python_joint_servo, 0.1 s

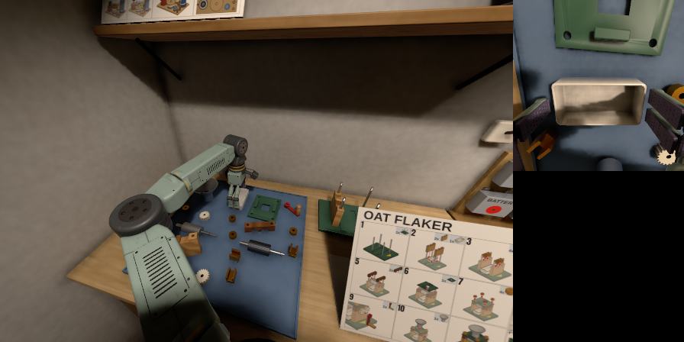R joints -49 95 86 81 86 95 70, 808 85 37, -1 0 -100, -98 22 1, 120. Torso joints 600. Base. Camera 245 1 549, 83 1 -56, 1 -100 0
arm.servo_j([-0.854, 1.656, 1.504, 1.416, 1.496, 1.655, 1.222])
arm.gripper.move(0.120)
torso.move(0.600)
base.move(0.000, 0.000, 0.000)

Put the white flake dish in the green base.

arm.servo_j([-0.859, 1.648, 1.510, 1.424, 1.502, 1.646, 1.219])
